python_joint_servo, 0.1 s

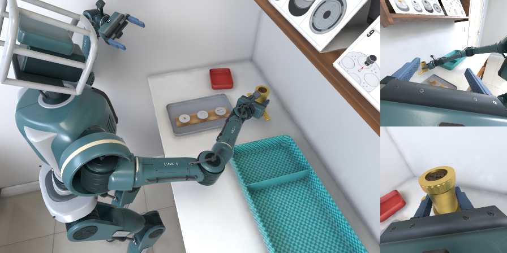R joints 70 21 -83 57 3 -17 -105, 765 -87 91, 90 34 -26, 35 -94 -1, 54. L joints 21 44 32 129 -64 77 -33, 349 235 371, 42 -90 -7, -87 -38 -32, 110. Torso joints 368. Base. Camera 65 -679 902, 33 57 -75, 86 -52 -2
right.servo_j([1.226, 0.359, -1.454, 1.002, 0.057, -0.296, -1.826])
right.gripper.move(0.054)
left.servo_j([0.375, 0.774, 0.550, 2.256, -1.112, 1.349, -0.584])
left.gripper.move(0.110)
torso.move(0.368)
base.move(0.000, 0.000, 0.000)

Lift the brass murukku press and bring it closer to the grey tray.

right.servo_j([1.231, 0.367, -1.447, 1.019, 0.056, -0.302, -1.823])
right.gripper.move(0.044)
left.servo_j([0.372, 0.772, 0.555, 2.259, -1.110, 1.351, -0.584])
